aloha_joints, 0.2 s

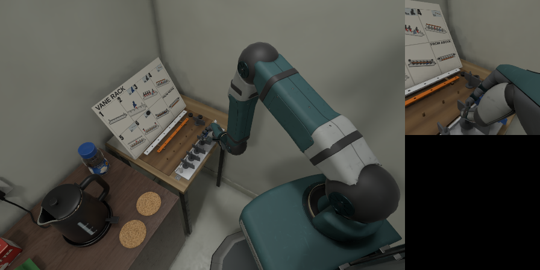R joints -12 69 114 -60 51, 577 142 76, 35 55 -76, 89 -45 9, 1, tips 15 36 124, 16 58 126, 6 45 65. Torso joints 823. Base. Camera -9 342 878, 59 -20 -79, -32 -95 0
[-0.202, 1.209, 1.996, -1.050, 0.887, 0.01, 0.015, 0.036, 0.124, 0.016, 0.058, 0.126, 0.006, 0.045, 0.065, 0.823, 0.000, 0.000, 0.000]

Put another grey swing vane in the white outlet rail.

[-0.200, 1.239, 1.973, -1.055, 0.885, 0.00, 0.016, 0.043, 0.122, 0.017, 0.051, 0.124, 0.006, 0.045, 0.064, 0.822, 0.000, 0.000, 0.000]
